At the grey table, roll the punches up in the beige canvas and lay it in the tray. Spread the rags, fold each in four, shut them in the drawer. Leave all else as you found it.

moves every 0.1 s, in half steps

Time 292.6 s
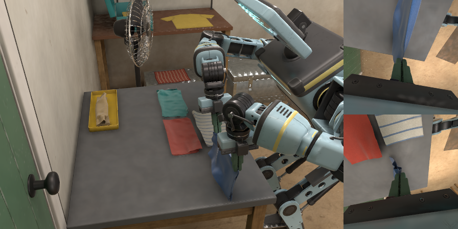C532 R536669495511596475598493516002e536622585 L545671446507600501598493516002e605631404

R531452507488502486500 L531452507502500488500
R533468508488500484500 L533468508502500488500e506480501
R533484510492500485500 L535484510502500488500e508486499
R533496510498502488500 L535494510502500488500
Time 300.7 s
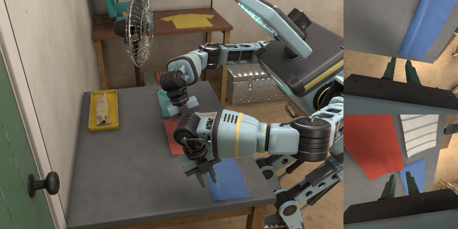C532 R514679505533592480594470516026e534634584 L523681439529596505592471526025e582625419

R496490546505500509500 L501486494497484506500
R500490547504500511503 L501486494497484506500
R504490547506500511500 L503488494497484508500
R506490550507498509500 L503488494497484508503
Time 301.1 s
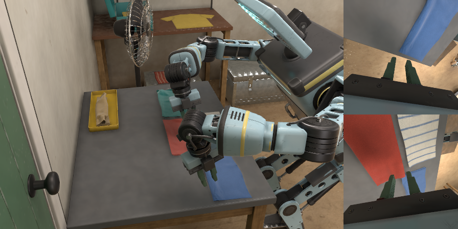C532 R514677516525595483596477515029e532630595 L523678438523597506589476538025e585624417

R510490552505498509500 L501488494495484505500
R511492555505500509504 L501488494495484505500
R515492557505500509500 L503490494497484506500
R516492560504498511500 L503490494497484508500
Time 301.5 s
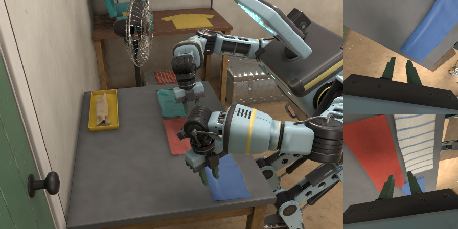C532 R516675526519597486597483515033e532627608 L524676437519598506585481549028e588623415

R518492562504498511500 L503492496497484508500
R522494564505500509504 L505492497497484506500e515490492
R523494569505500509500 L505492495497484506500
R527494569507498509500 L505492497497484508503
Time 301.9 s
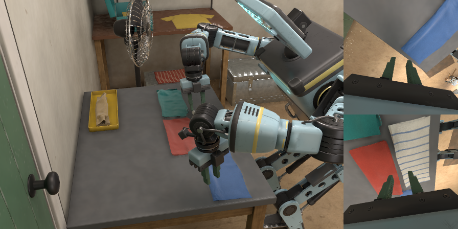C532 R520673540511599489598491515037e535624623 L524674436513599505579486559028e592621413

R529496572507498509500 L507494497495484507500
R530496574505500509503 L507494497495484505500
R533496579505500509500 L506496499497484506500
R535496581505500509500 L506496499497484508500
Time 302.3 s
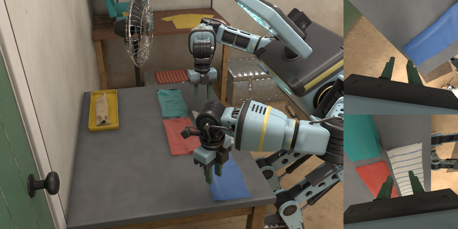C532 R527673557503600493599498515040e540623639 L526672436508600503572492569031e596621411

R539496582505498509500 L508496499497484508500
R541498584507498509504e546496575 L510496502497484506500
R542498588507500509500e556498580 L510498500497484506500
R541498584505500509500e557508572 L510500500497484508500
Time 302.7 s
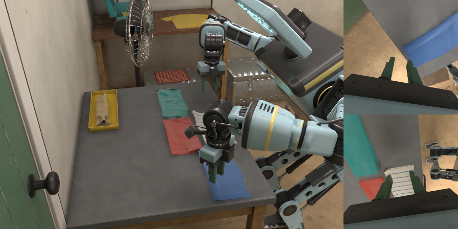C532 R537672578494600497599506516044e551623656 L528672435502600501562498579031e600621409

R526500551e537508545 L506500501497490504500
R508500515
hold
R498500498502500500500 L500500500500500500500
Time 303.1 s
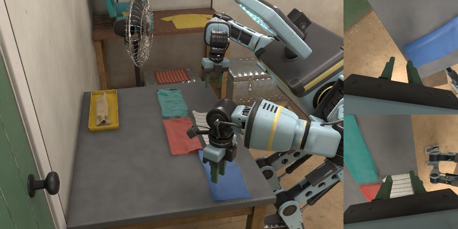C532 R540672584492600498598508516044e556624662 L529672436500600500558500581031e601621408

hold
L500500500
hold
hold
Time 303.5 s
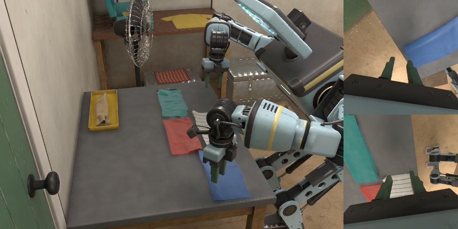C532 R540672584492600499598508516044e555624661 L529672436500600500558500581031e601621408

hold
L498500498
hold
hold
hold
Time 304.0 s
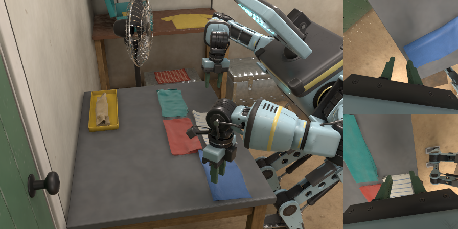C532 R540672584492600499598508516044e555624661 L528672435500600500558500581031e601621408

R487502504500486500500 L504504511500494500500
R472506508500472498500 L507508521500486500503
R466508511500468498500 L506508525500484500500
R466508509500470498497 L506508525500484500500
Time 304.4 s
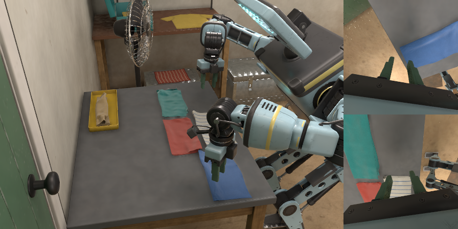C532 R534673586493600497593507535044e555626662 L530673440500600500550500587034e600621408

R466506509502470500497 L506508523500484500500
R466506509502468500497 L506508523500484500500
R466506507502468498500 L508508526500484500500
R468508507500468498500e497500495 L508508526500486500500
